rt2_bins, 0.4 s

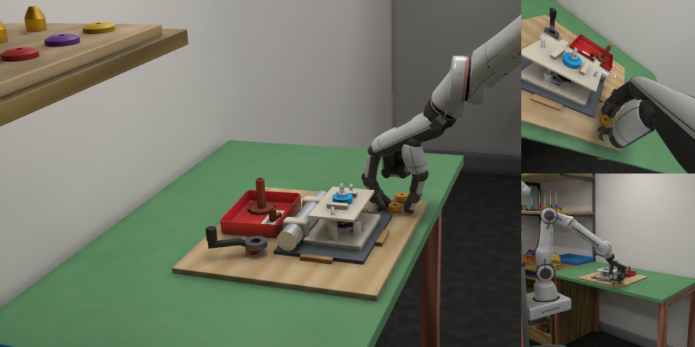R 540 -148 33, 0 1 -100, 100 1 0, 33, tips 21 39 177, 34 94 178, 9 94 178, -14 57 94, -30 55 84. Base. Camera -66 1254 659, 52 -78 -34, -84 -53 -6

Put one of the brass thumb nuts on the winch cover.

0 128 128 128 128 128 128 215 128 134 128 128 123 128 128 123 128 128 128 128 128 128 128 128 128 128
